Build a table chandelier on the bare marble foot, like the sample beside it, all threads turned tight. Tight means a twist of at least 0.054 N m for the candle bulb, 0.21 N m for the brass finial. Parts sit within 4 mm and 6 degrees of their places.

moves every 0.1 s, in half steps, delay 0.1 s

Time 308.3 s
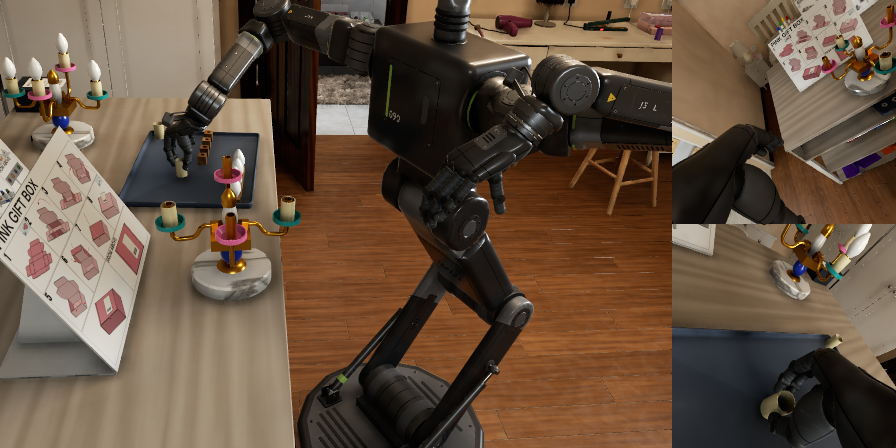C532 R413685618500600500425500566022t515527624i524563625m506564625r490540561l479540556e471603661 L555617452499600500597501522096t515512623i521394624m504394625r487393622l472396602e655585465

R482432441
R480428422498498499500r500501498l500501498
R482430410
R486432403
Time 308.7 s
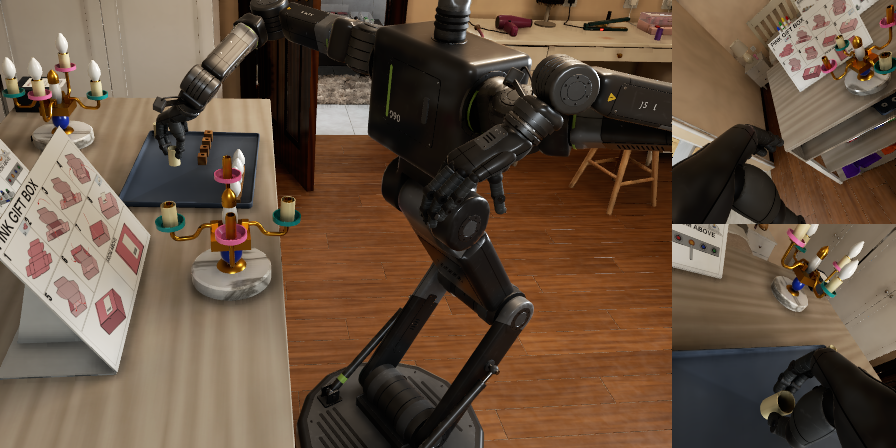C532 R410671606500600499424500565022t515527624i524563625m506564625r491541558l479540553e465600655 L555617452500600500597501523096t515512623i521394624m504394625r487393622l472396602e655585465

R493434401r499501499l500501499
R500436403
R509438404
R516438402498500499500t499507499r500501499l500500499
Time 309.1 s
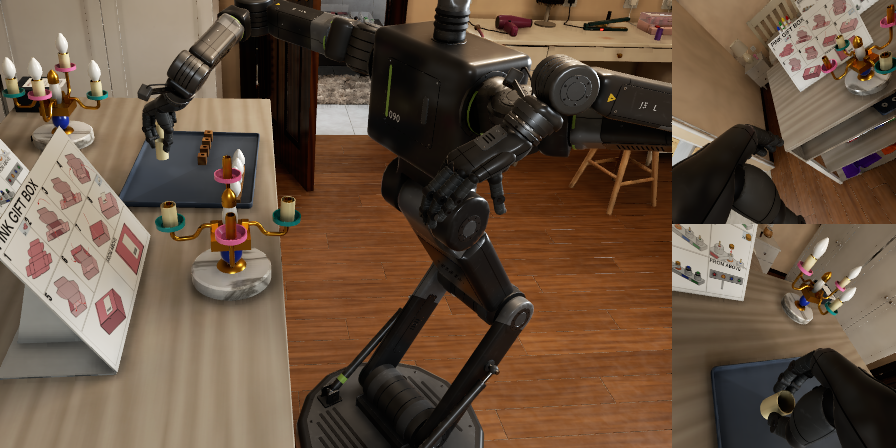C532 R409658587500600499424500565022t515527624i524563625m506564625r490542557l478541552e456594641 L555617452499600500597501522096t515512623i521394624m504394625r487393622l472396602e655585465

R526438403
R537440409e475466429
R547442415498500499500e481462430
R558442420e488452433
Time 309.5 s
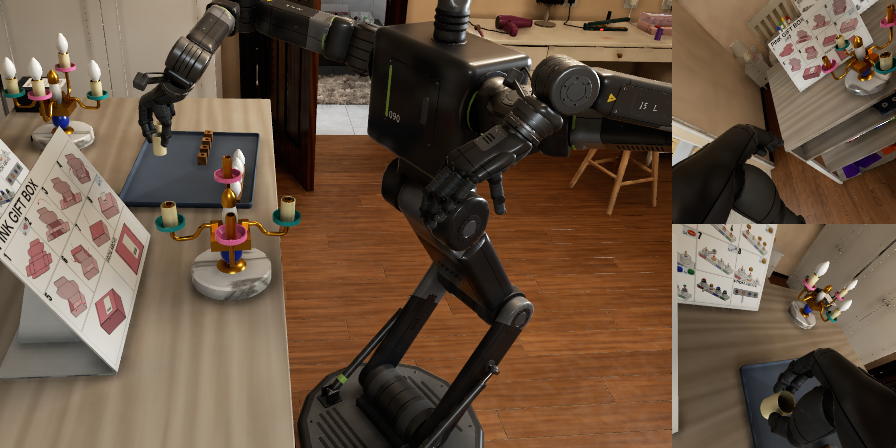C532 R415646568500600498424501565022t514527624i524563625m506565625r490542556l478541551e451588627 L555617452500600500597501523096t515512623i521394624m504394625r487393622l472396602e655585465

R569444424e497434434
R575450432e509414434
R583450439498500499500t501508498i499497499r500501500e519406435
R589456447t501509498i499496499m500495498e524418441
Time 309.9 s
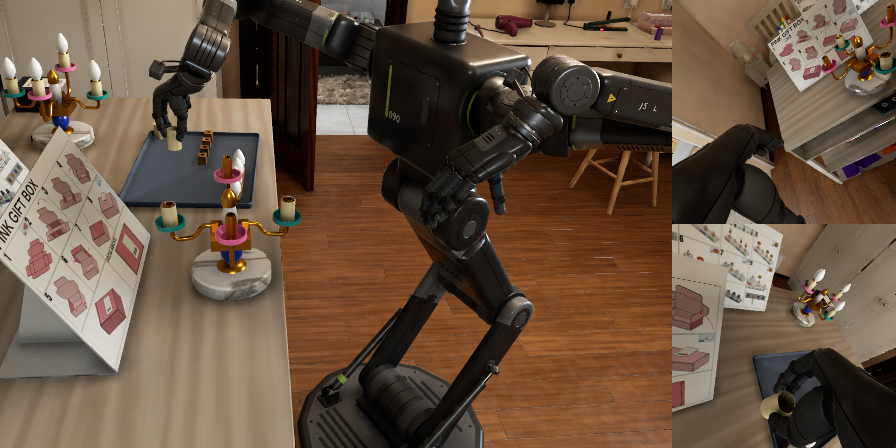C532 R429636553499600498424501565022t514528624i524563625m506565625r490542556l478541551e452572614 L555617452500600500597501523096t515512623i521394624m504394625r487393622l472396602e655585465

R593458455499500497500t501510497m500494498e529426444
R591466461r500500499e532430447
R579474471e536434455
R561484480e530450466
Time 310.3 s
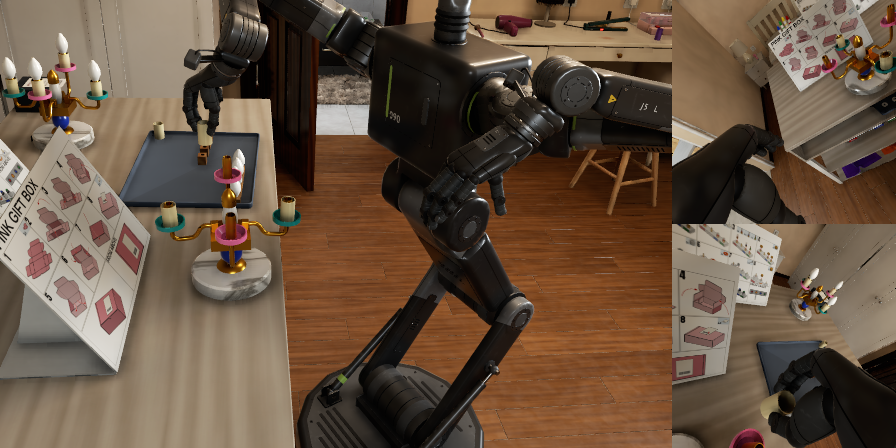C532 R448628544500600497424502565021t515528624i523563625m506564625r490543556l478541551e458558603 L556617452499600500597501522096t515512623i521394624m504394625r487393622l472396602e655585465

R537494489e517474480
R514498496t500506499i500497499m500496498
hold
hold
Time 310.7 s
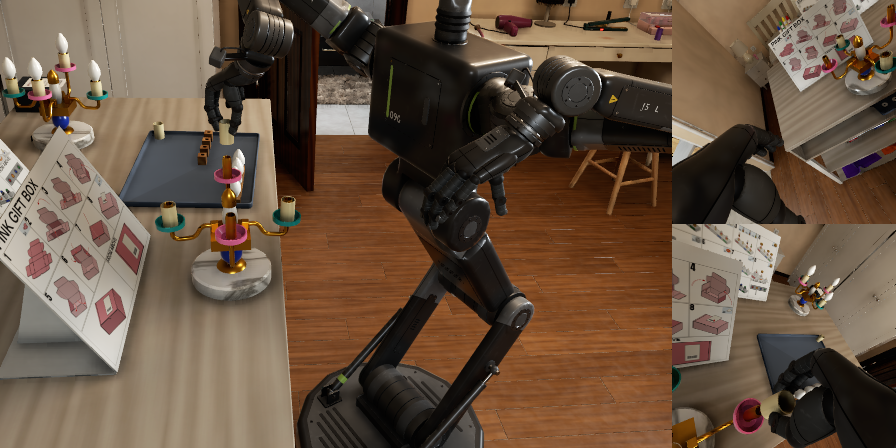C532 R455627542500600497424502565021t515528624i524563625m506564625r490543556l478541551e460555600 L556617452499600500597501523096t515512623i521394624m504394625r487393622l472396602e655585465

Ri500498500
hold
hold
hold
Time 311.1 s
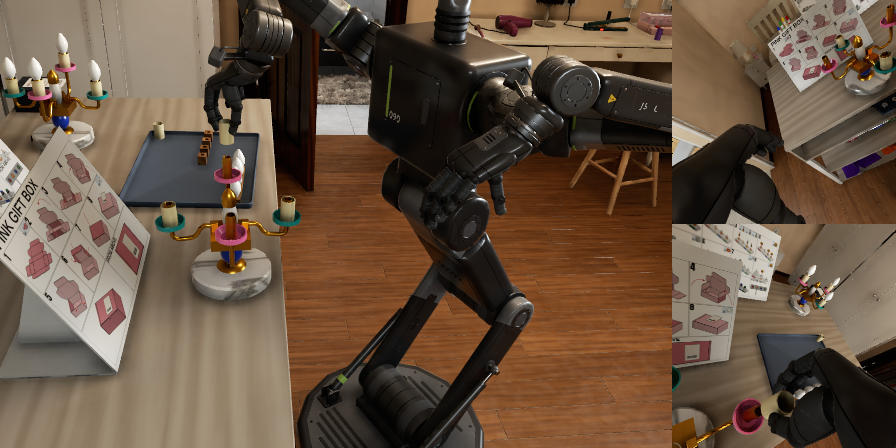C532 R455627542500600497424502565022t515527624i524563625m507564625r490543556l478541551e460555600 L556617452499600500597501522096t515512623i521394624m504394625r487393622l472396602e655585465

R497500503
hold
hold
R497500501
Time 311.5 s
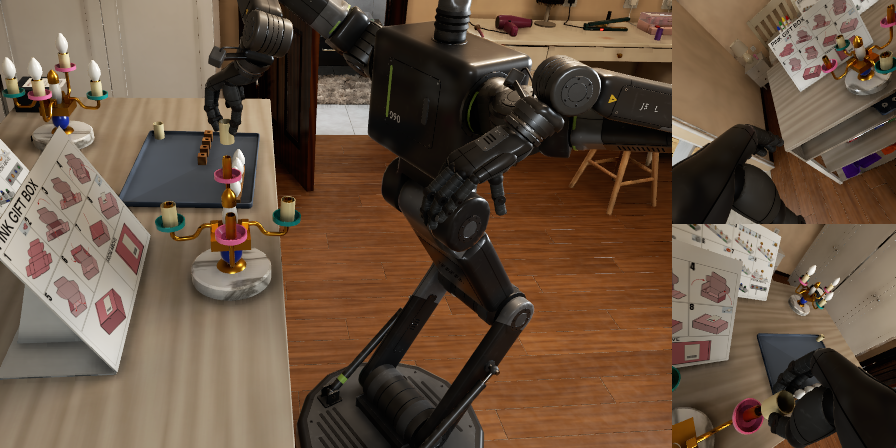C532 R455627543500600497424502565022t515527624i524563625m507564625r490543556l478541551e460555601 L556617452499600500597501523096t515512623i521394624m504394625r487393622l472396602e655585465

hold
R497502501
R497516501497500501500
R497532501497500503500
R496540499497500503500t501507498i499498499m499496499
R496540499
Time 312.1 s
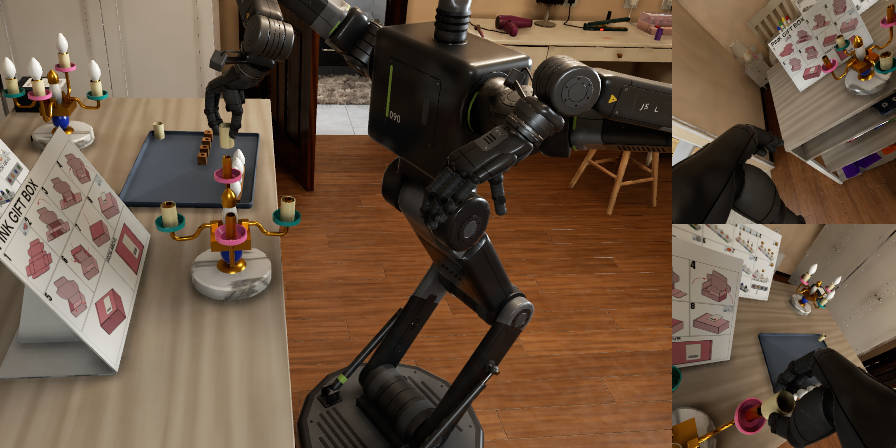C532 R455631542499600495424502565022t515527624i524563625m507564625r490543556l478541551e459557599 L556617452499600500597501523096t515512623i521394624m504394625r487393622l472396602e655585465

R498538499
R498538499
R498542499
R497546501
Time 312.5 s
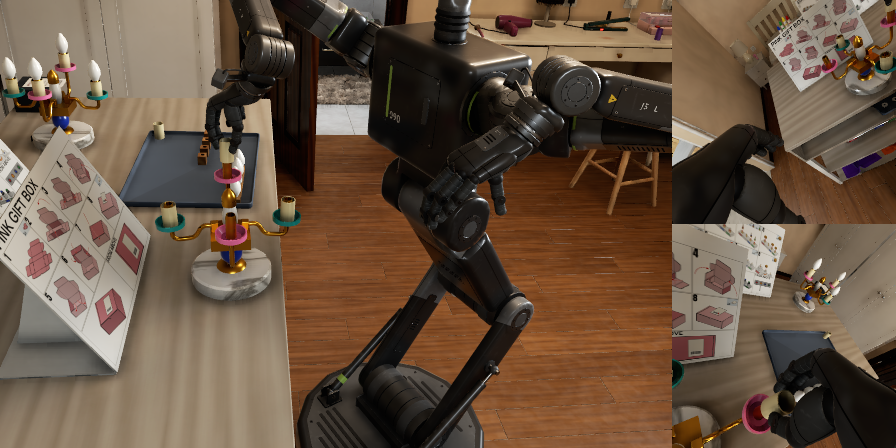C532 R455639542499600495424502565021t515528624i524563625m506565625r490543556l478541551e457561597 L556617452499600500597501523096t515512623i521394624m504394625r487393622l472396602e655585465

R497542501
R498530499e497508484
R498516499e501500490
Re501500496
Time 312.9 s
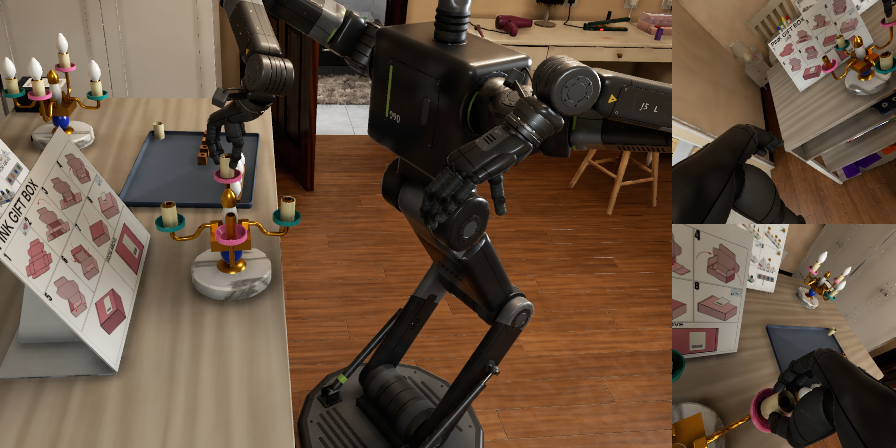C532 R455646542499600495424502565021t515528624i524563625m506565625r490543556l478541551e456563594 L556617452499600500597501522096t515512623i521394624m504394625r487393622l472396602e655585465

hold
hold
hold
hold
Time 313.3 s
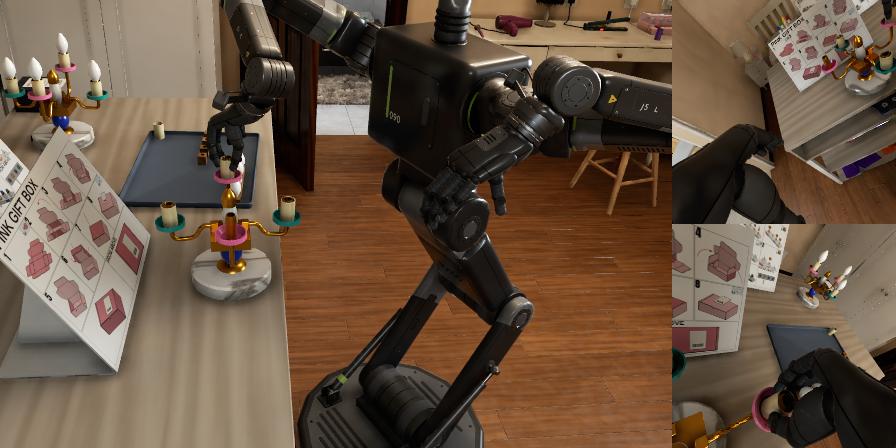C532 R455646542498600495424502565021t515528624i524563625m506565625r490543556l478541551e456563594 L556617452499600500597501522096t515512623i521394624m504394625r487393622l472396602e655585465

Rt500504499m500497499
Rt500501500i500499500m500499500
Rt500499500i500501500m500501500
Rt500499500i500502500m500502500
Rt500498500i500502500m500502500
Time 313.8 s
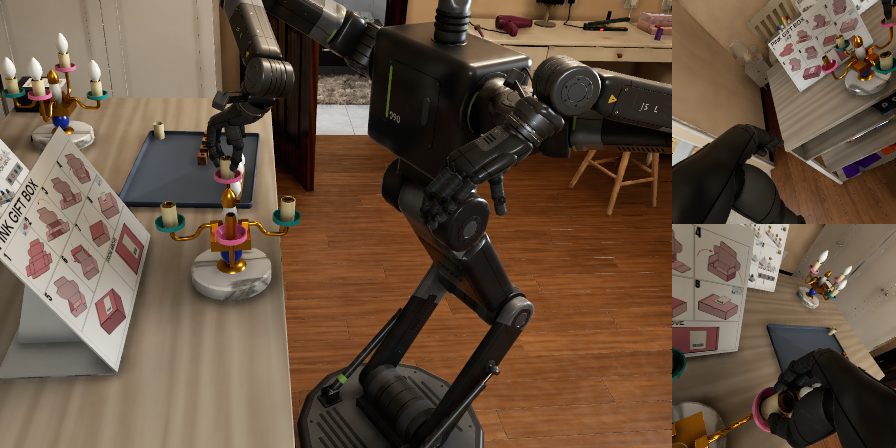C532 R455646542499600495424502565024t515526624i524564625m506565625r490543556l478541551e456563594 L556617452499600500597501522096t515512623i521394624m504394625r487393622l472396602e655585465

Rt500498500i500503500m500503500
Rt500495500i500507500m500507500r500499501l500499501
Rt500490500i500512500m500511500r500497503l501498503
Rr500498506l501498505
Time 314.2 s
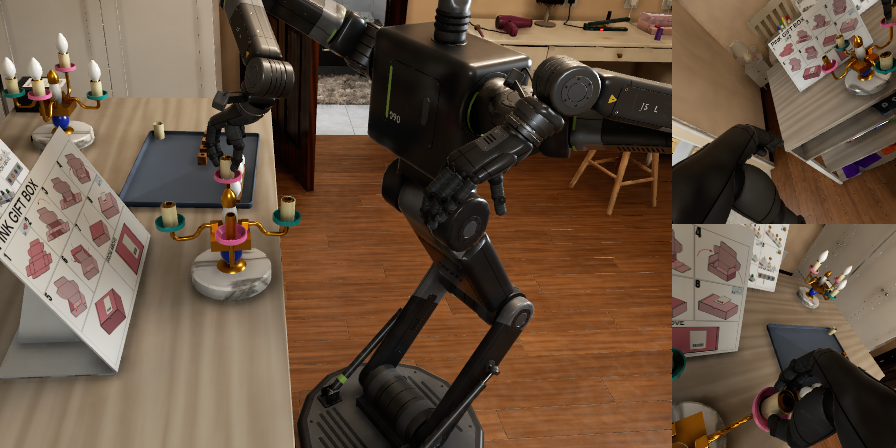C532 R455646542499600495424502565033t515523624i524570625m506571625r490542556l478541551e456563594 L556617452499600500597501522096t515512623i521394624m504394625r487393622l472396602e655585465

Rr500499504
Ri500502500m501502500r500500503
Rr500500502l500500502
Rr500500502
Rr500500502l500500502
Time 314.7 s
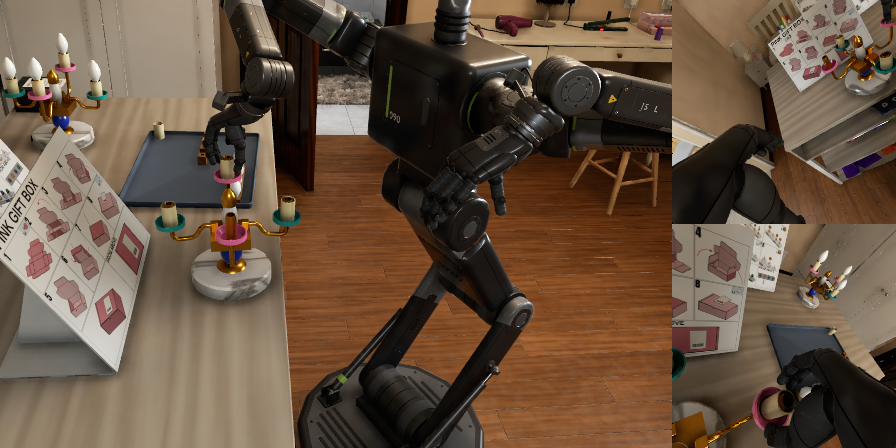C532 R455646542499600495424502565048t515515624i524578625m507578626r490540563l478539557e456563594 L556617452499600500597501523096t515512623i521394624m504394625r487393622l472396602e655585465

R497496501r500500502
R497486501r500500502l501500502
R497474503r500500502
R495458509
R489450520
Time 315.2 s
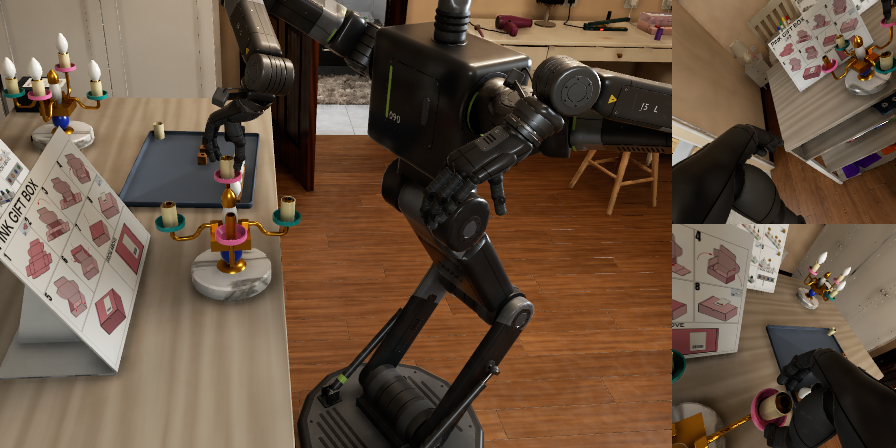C532 R455643542499600495424502565048t515515624i524578625m507578626r490540565l479539559e456561596 L556617452499600500597501523096t515512623i521394624m504394625r487393622l472396602e655585465

R474456548502502501500
R457474579502504501500
R448492601e504514609
R443506608500504500500e508524616
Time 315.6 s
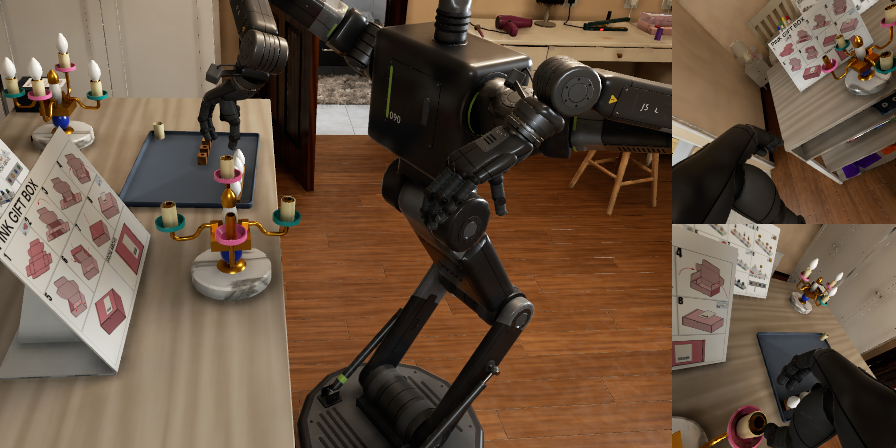C532 R449636553498600496425501566048t515515624i524578625m507578626r490540566l479539559e457561613 L556617452499600500597501523096t515512623i521394624m504394625r487393622l472396602e655585465

R444514606500504500500e512534611
R445520602503504499500e515544608
R446522600503504499500e516564604
R446524600502504501500e520582606
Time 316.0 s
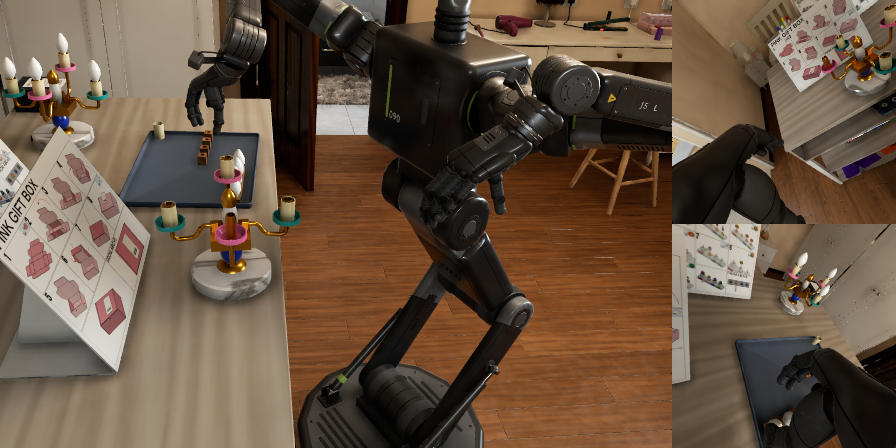C532 R438639574499600496427502568048t515515624i524578625m507578626r490540566l479539559e460570636 L556617452499600500597501522096t515512623i521394624m504394625r487393622l472396602e655585465

R445526602502506501500e525594601
R445528602e534598594
R445530602502504501500e542596583
R445530602502504501500e548584573
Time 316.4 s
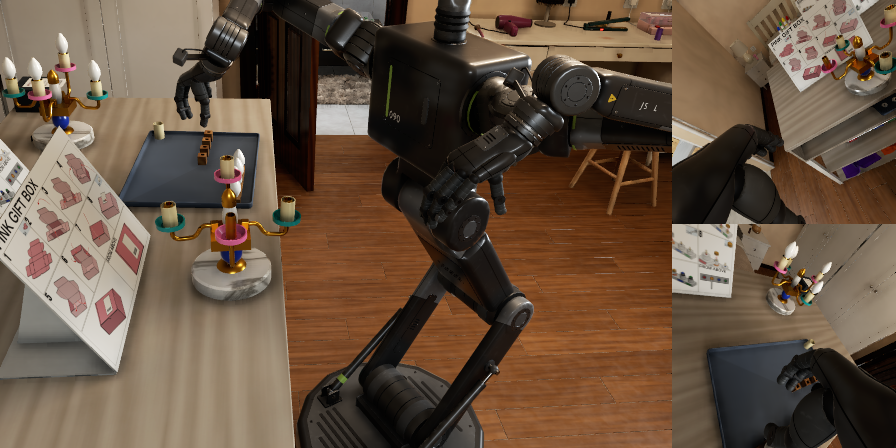C532 R428644594499600496429502570048t515515624i524578625m507578626r490540566l479539559e467589655 L556617452499600500597501523096t515512623i521394624m504394625r487393622l472396602e655585465

R446530600502504501500e549570561
R446530600502504501500e549558550
R446532598502504501500
R445532597502504501500
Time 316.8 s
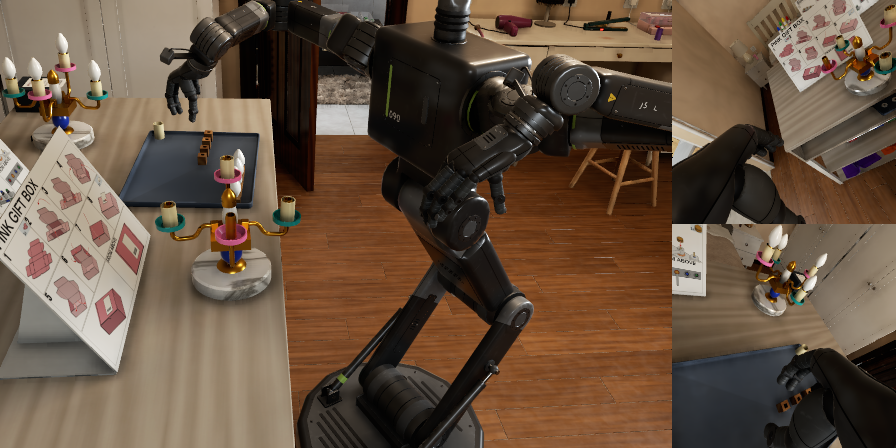C532 R417650615499600497431502572048t515515624i524578625m507578626r490540566l479539559e477601666 L556617452499600500597501522096t515512623i521394624m504394625r487393622l472396602e655585465

R446532598502504501500
R446534598502504501500
R447534596502504501500
R446534594502504501500
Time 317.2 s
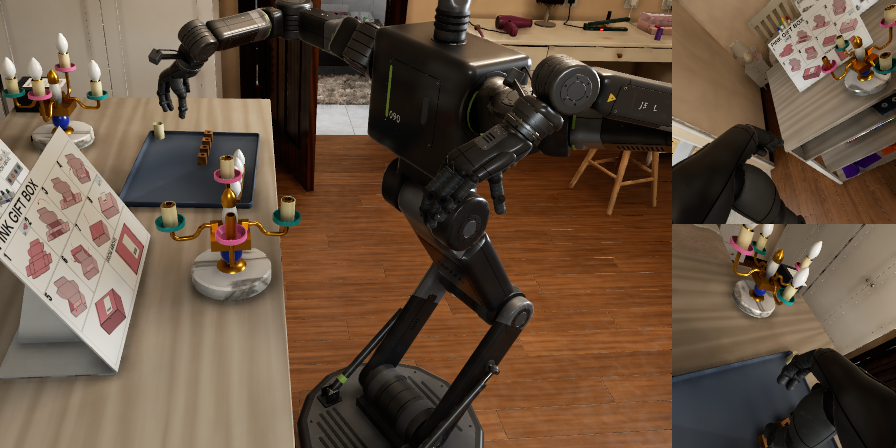C532 R407657635500600498433501574048t515515624i524578625m507578626r490540566l479539559e483606670 L556617452499600500597501523096t515512623i521394624m504394625r487393622l472396602e655585465

R446534594501504503500
R446536594501504503500
R447538596502504501500
R448538592502504501500
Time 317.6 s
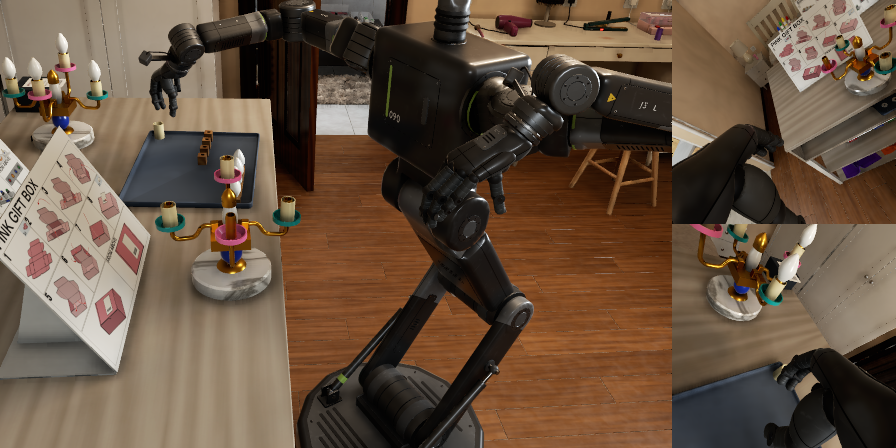C532 R397665655500600499435501576048t515515624i524578625m507578626r490540566l479539559e483606670 L555617452499600500597501522096t515512623i521394624m504394625r487393622l472396602e655585465

R450536589502504501500
R452534581501504503500
R461530561
R472524541
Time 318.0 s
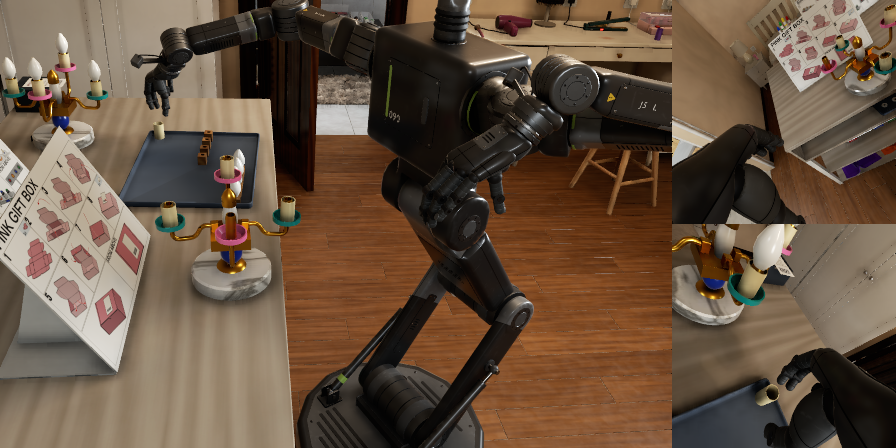C532 R388672673500600500437500577048t515515624i524578625m507578626r490540566l479539559e478604667 L555617453499600500597501522096t515512623i521394624m504394625r487393622l472396602e655585465

R482512515
R493502502
hold
R499496496500502500500
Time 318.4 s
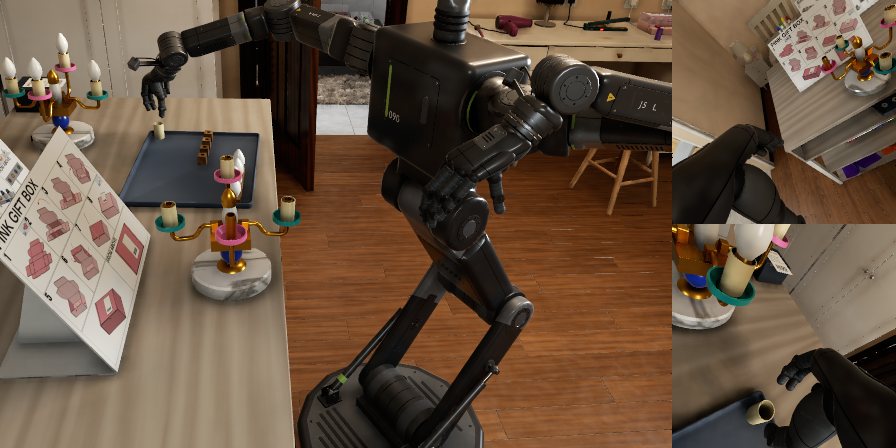C532 R385675677500600500437500577048t515515624i524578625m507578626r490540566l479539559e476604666 L555617452499600500597501522096t515512623i521394624m504394625r487393622l472396602e655585465

hold
R497498497
hold
hold
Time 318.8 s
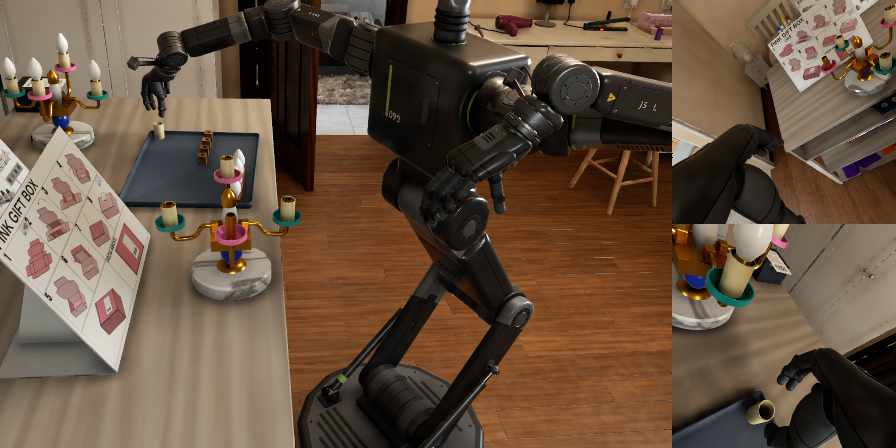C532 R385675677500600500437500578048t515515624i524578625m507578626r490540566l479539559e476604665 L555617453499600500597501523096t515512623i521394624m504394625r487393622l472396602e655585465

R501516496
R504534495
R503550497
R499550497
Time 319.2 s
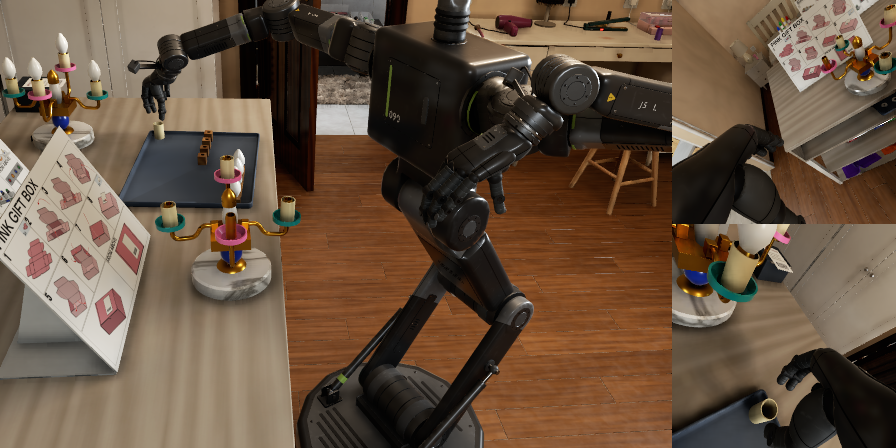C532 R385679677500600500438500578048t515515624i524578625m507578626r490540566l479539559e474604664 L555617453499600500597501522096t515512623i521394624m504394625r487393622l472396602e655585465

R499542497e485510487
R499530497e492510491
R501514498500498500500
R501502498
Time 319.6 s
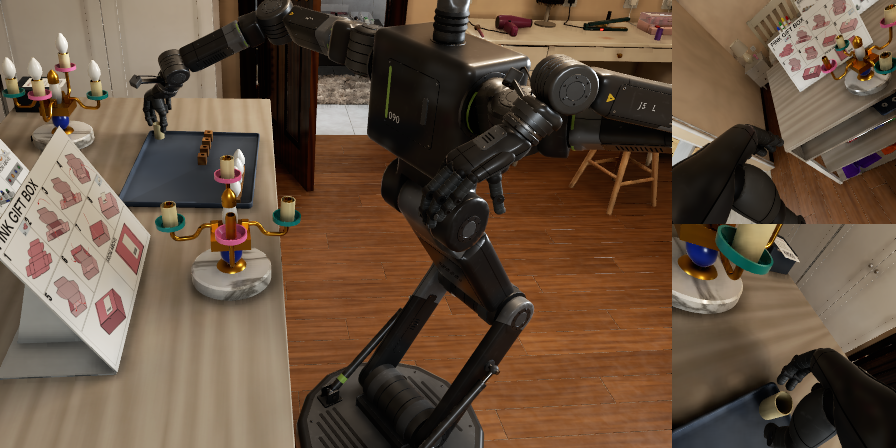C532 R385688677500600500437500578048t515515624i524578625m507578626r490540566l479539559e472605662 L555617453500600500597501522096t515512623i521394624m504394625r487393622l472396602e655585465

hold
hold
hold
hold
hold
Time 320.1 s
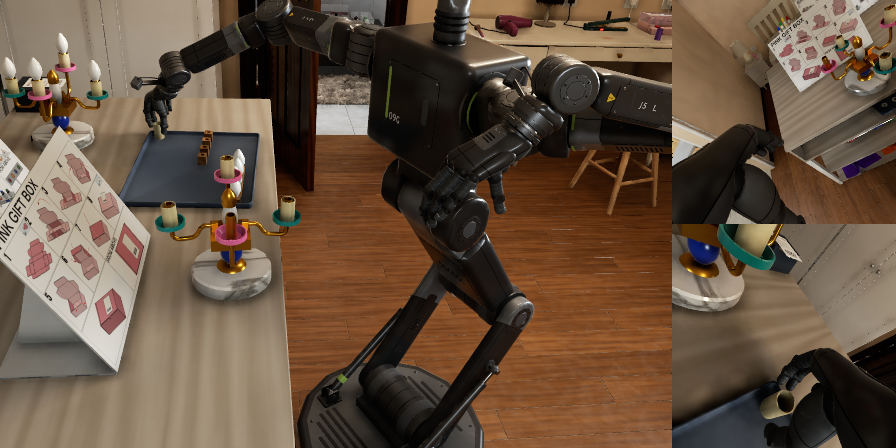C532 R385688677500600500437500577048t515515624i524578625m507578626r490540566l479539559e472605662 L555617452499600500597501523096t515512623i521394624m504394625r487393622l472396602e655585465

R499496496
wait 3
Rt500503500i500497500m500497500
Rt500509500i500492500m500491500
Rt500512500i500488500m500488500
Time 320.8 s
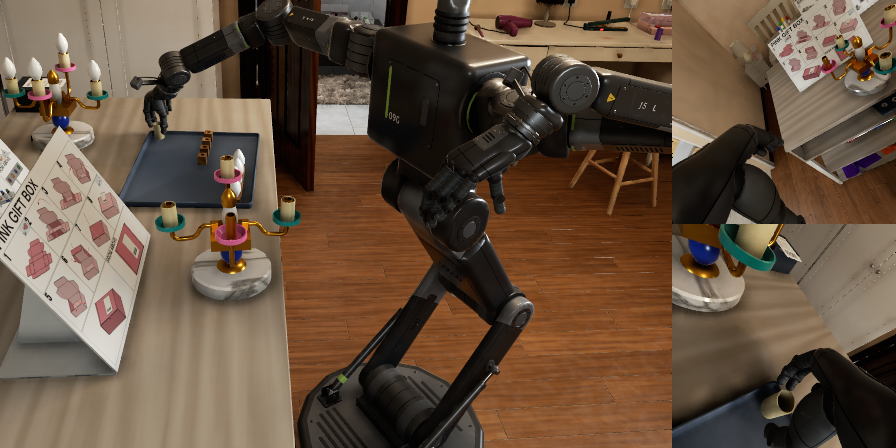C532 R385688677500600500437500577045t515516624i524576625m507577626r490540566l479539559e472605662 L555617453499600500597501523096t515512623i521394624m504394625r487393622l472396602e655585465

Rt500511500i500488500m500487500
Rt500509500i500495500m500494500
Rt500502500i500495500m500495499
Ri500499500m500498499
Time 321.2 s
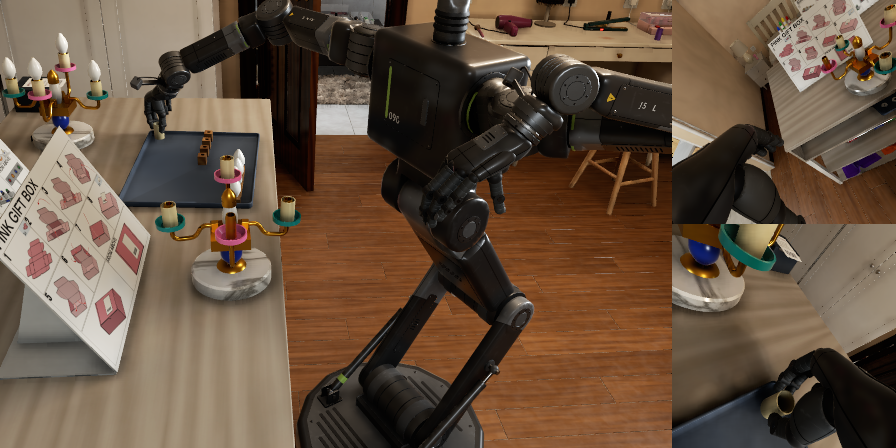C532 R385688677500600500437500577023t515527624i524565625m507566626r490540566l479539559e472605662 L555617453499600500597501522096t515512623i521394624m504394625r487393622l472396602e655585465

Rt501505498i499497499m499495498r500500498l500500498
R499496496t501510497i499497498m499495497r500500497l500500497
R501484492l501500497
R502470482500496500500t500511498i500495499m500494498r500500497l501501497
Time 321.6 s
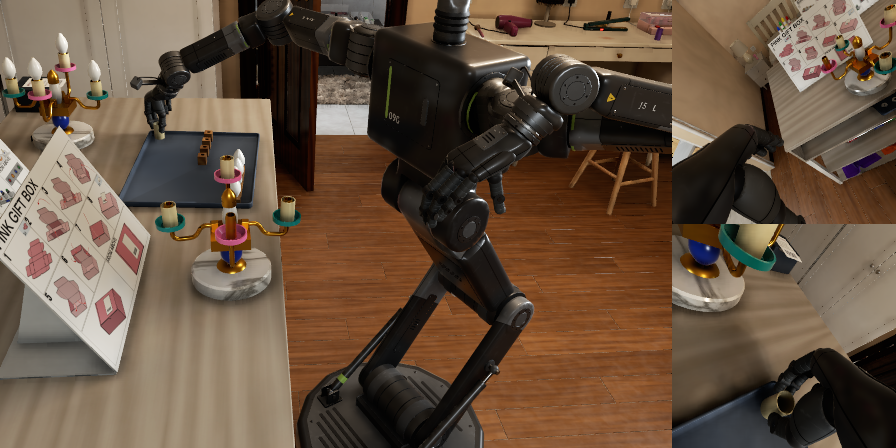C532 R385687676500600500437500577022t515528624i523564625m506564625r490540563l479539557e473605663 L555617453499600500597501523096t515512623i521394624m504394625r487393622l472396602e655585465

R511460455500488500500t500510498r500500497
R518456428501482498500l500500498
R523456406501476498500i499495499m500493498r500500497l500500498
R526458395501472498500
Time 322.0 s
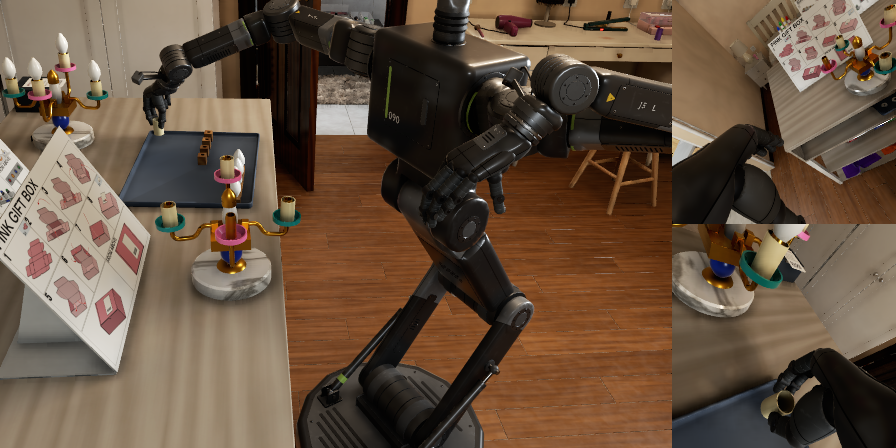C532 R388680667500600500430500572021t515528624i524563625m506564625r491540560l479540555e478605667 L556617453499600500597501522096t515512623i521394624m504394625r487393622l472396602e655585465

R530460392500470500500r500501497l500501498
R530462390500470500500
R530464390501470498500
R531464388499470497500m500494498r499501499l500501499
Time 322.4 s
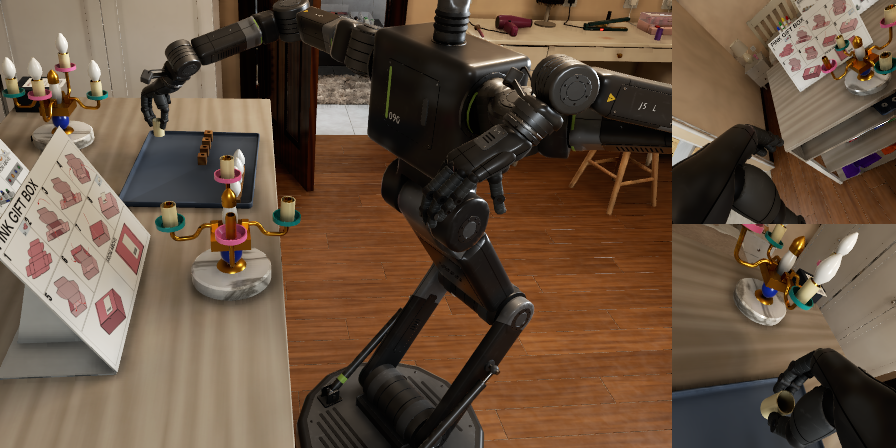C532 R394672646500600501417500556021t515528624i524563625m506564625r491541557l479540552e481605669 L555617452500600500597501523096t515512623i521394624m504394625r487393622l472396602e655585465

R533464389499470497500
R532466391499470497500
R535466389501468498500r500501499l500501499
R535468389501468498500
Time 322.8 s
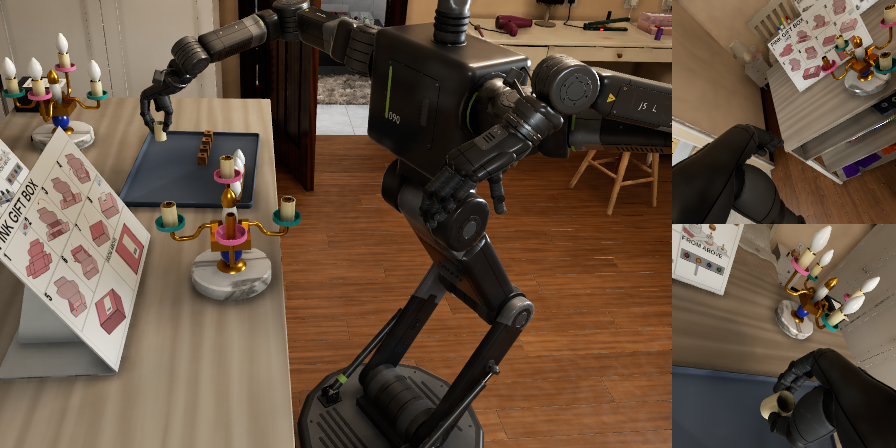C532 R400665624501600501407501538021t515528624i524563625m506564626r490542557l478541552e479604668 L555617452500600500597501522096t515512623i521394624m504394625r487393622l472396602e655585465

R536468390500470500500
R536468390498470499500
R536466392499470497500e467482472
R538468391501468498500e461480464
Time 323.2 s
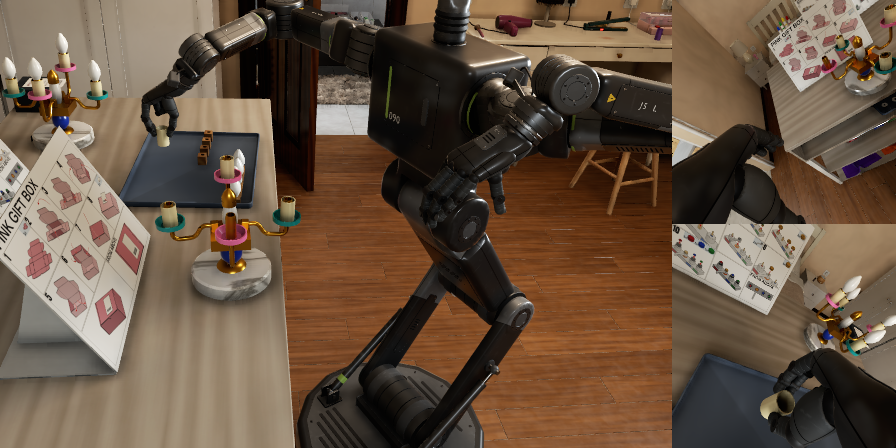C532 R408659602501600501401500517021t515528624i524563625m506564626r490542556l478542551e474602663 L556617452499600500597501522096t515512623i521394624m504394625r487393622l472396602e655585465

R538468391501470498500e459478459
R540470391501470498500e458480456
R540468391498470499500e458476450
R542468392500468500500
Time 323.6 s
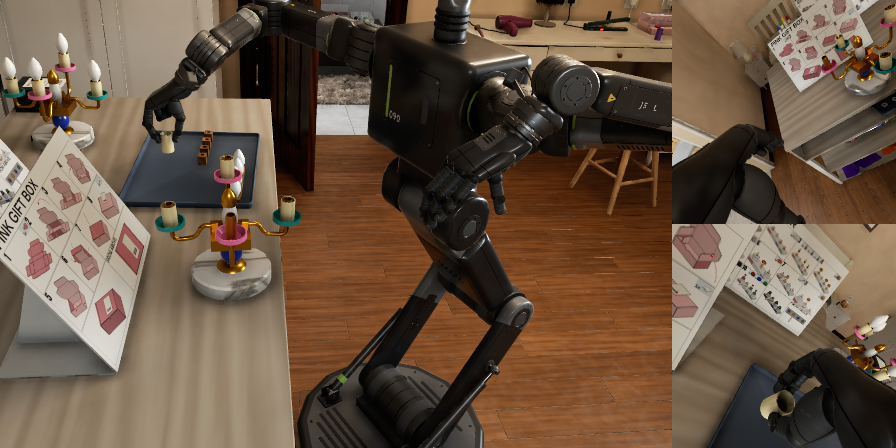C532 R416652581501600502400501496021t515528624i524563625m506564626r490542556l478542551e465598655 L556617452500600500597501522096t515512623i521394624m504394625r487393622l472396602e655585465

R542468392501468498500
R542470392501468498500t499510497i499496499r500501500
R543470394498470499500
R545472395498470499500e465468427
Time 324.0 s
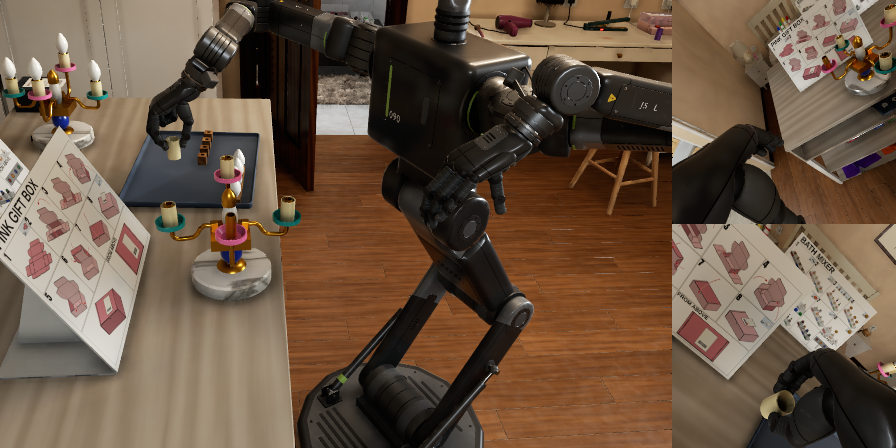C532 R425646560501600502403502475021t515528624i524563625m506564626r490543556l478542551e456593642 L556617452499600500597501523096t515512623i521394624m504394625r487393622l472396602e655585465

R545470395501470498500
R545470395500470500500
R547470396500470500500
R549472396500468500500
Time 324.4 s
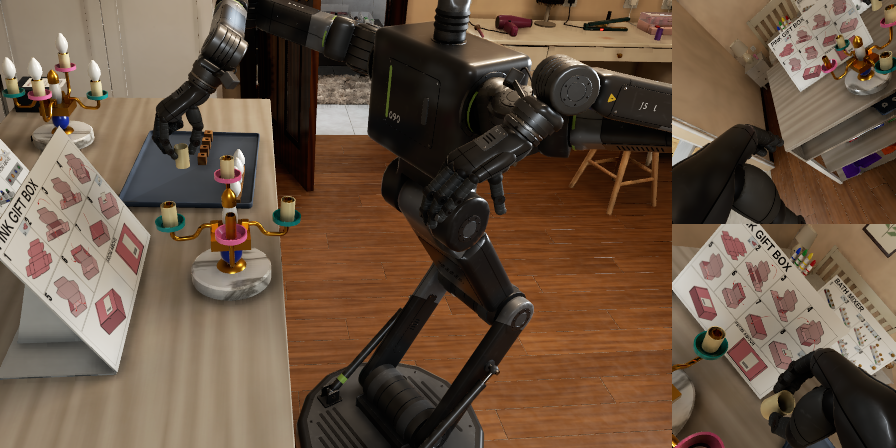C532 R434641539501600503411502455021t514528624i523563625m506564626r490543556l478542551e450587626 L556617452499600500597501523096t515512623i521394624m504394625r487393622l472396602e655585465

R549472398501468498500e485474413
R551472397501468498500e490472410
R551472397498470499500e494478411
R553472397498470499500e499482409
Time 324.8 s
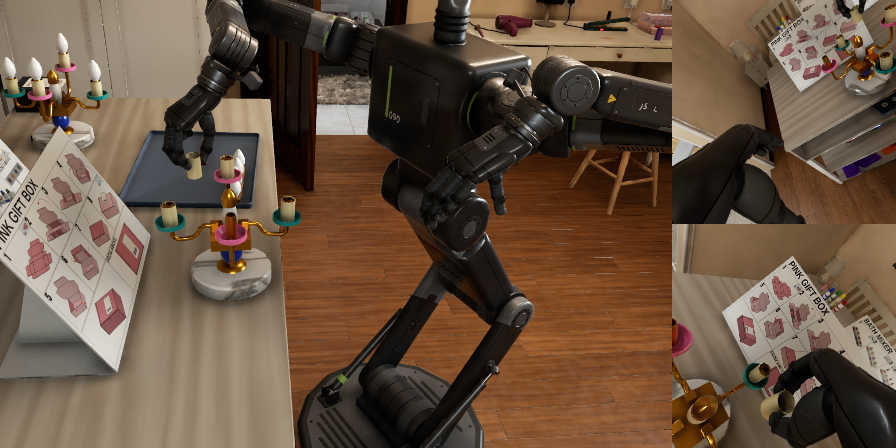C532 R445635518501600504422503437021t514528624i523563625m506564626r490543556l478542551e448582608 L556617452499600500597501523096t515512623i521394624m504394625r487393622l472396602e655585465

R552474399498470499500e504482411
R554474402500470500500
R552476406500470500500
R548480413500472500500
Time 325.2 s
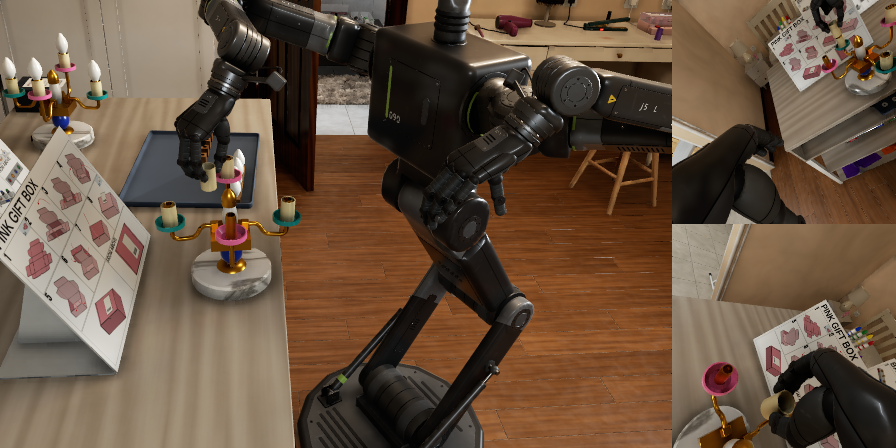C532 R456630498500600504437503422021t514528624i523563625m506564626r490543556l478542551e449579589 L556617452499600500597501523096t515512623i521394624m504394625r487393622l472396602e655585465

R538486430498478499500
R526492452498484499500
R515496475
hold
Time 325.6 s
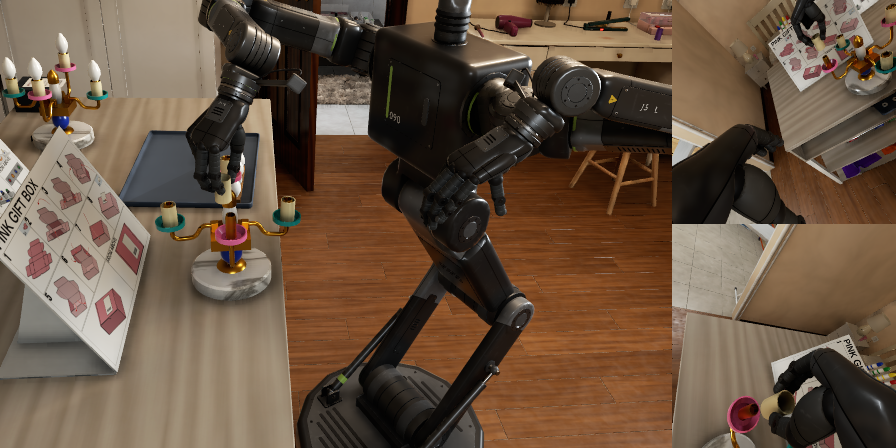C532 R463628484500600504449503414021t514528624i523563625m506564626r490543556l478542551e451580579 L556617452499600500597501523096t515512623i521394624m504394625r487393622l472396602e655585465

Re503492499
hold
hold
hold
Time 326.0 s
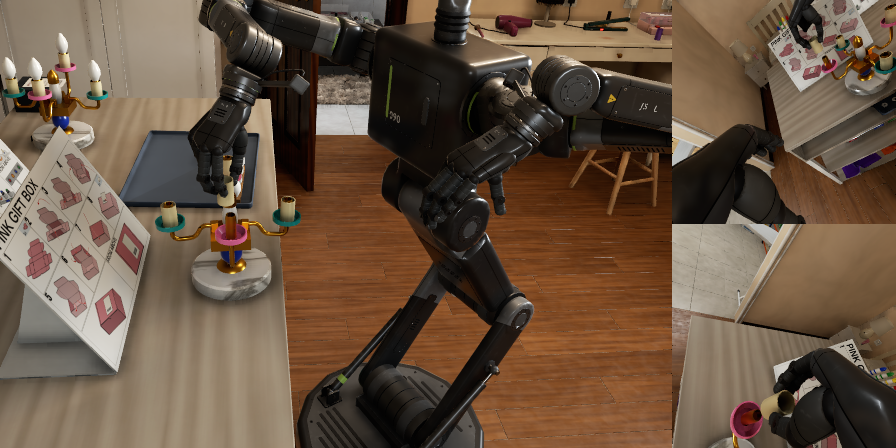C532 R463628484500600504449503414021t514528624i523563625m506564626r490543556l478542551e452579579 L556617452499600500597501522096t515512623i521394624m504394625r487393622l472396602e655585465

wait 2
R496500505
hold
R498500506
hold
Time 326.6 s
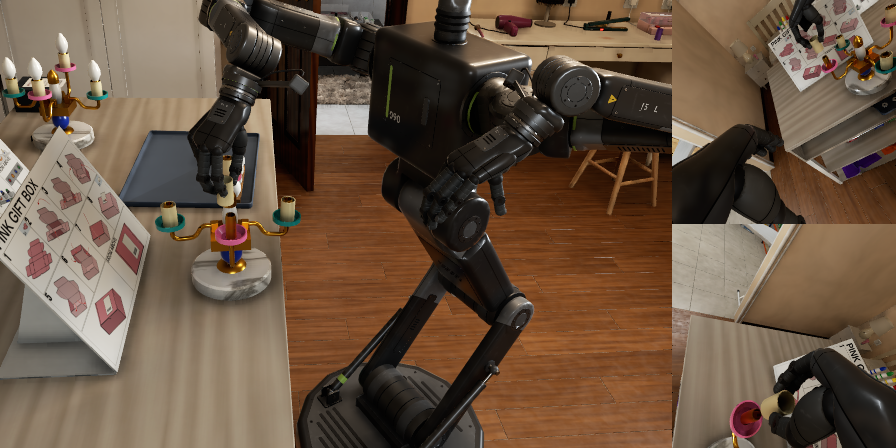C532 R463628484500600504449503414021t514528624i523563625m506564626r490543556l478542551e451579580 L556617452499600500597501523096t515512623i521394624m504394625r487393622l472396602e655585465

hold
hold
R505512504497500501500
R511526506497500503500
R508536507497500503500t501510498
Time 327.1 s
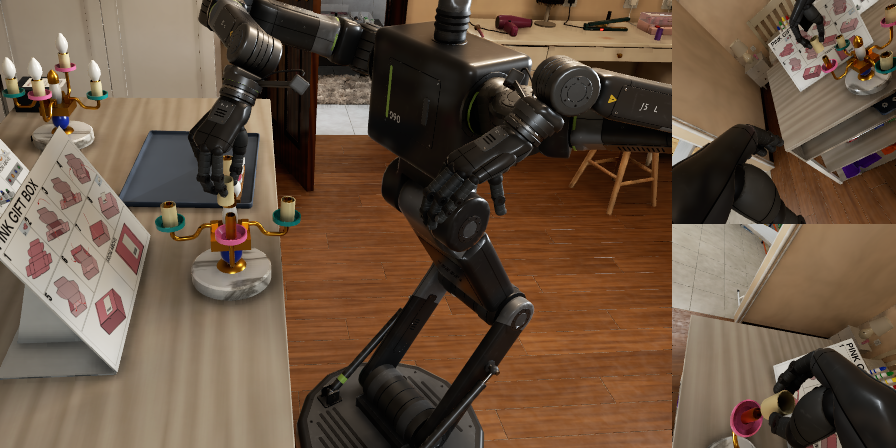C532 R464629485499600503449502414021t514528624i523563625m506564626r490543556l478542551e451580580 L556617452499600500597501522096t515512623i521394624m504394625r487393622l472396602e655585465

R503534505
R499536504
R499538502
R499542504
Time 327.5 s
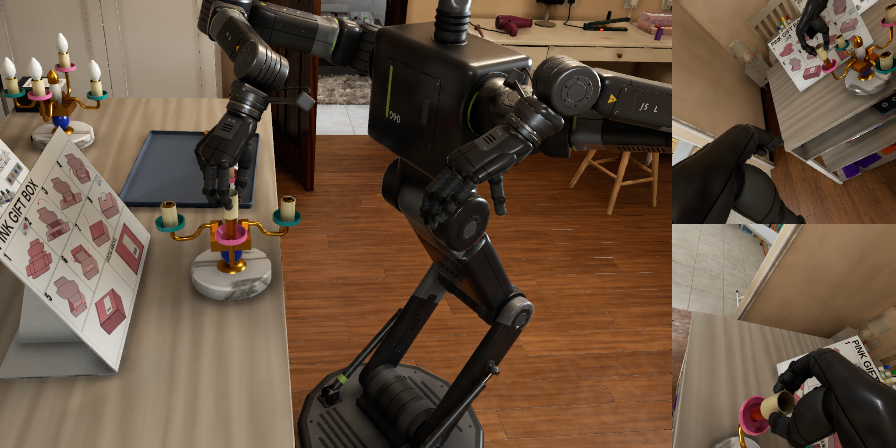C532 R465637485498600502449501414021t514528624i523563625m506564626r490543556l478542551e450584580 L556617452499600500597501523096t515512623i521394624m504394625r487393622l472396602e655585465

R499544504
R497540503
R497528503e499510497
R499514502
